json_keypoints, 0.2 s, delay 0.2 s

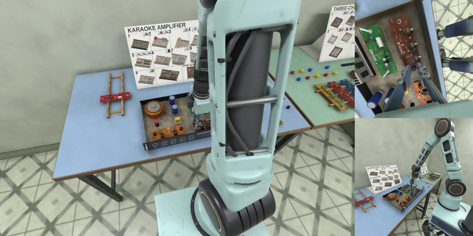R 369 -45 53, -1 0 -100, -100 -1 1, 21. Base. Camera -8 120 644, 58 -12 -81, -21 -98 0
{"arm": {"points": [369.6, -44.8, 173.0, 389.5, -44.7, 52.9, 348.4, -45.0, 53.1]}, "base": [0.0, 0.0, 0.000]}

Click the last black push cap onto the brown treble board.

{"arm": {"points": [370.2, -48.0, 200.2, 390.2, -47.9, 80.1, 349.1, -48.2, 80.3]}}
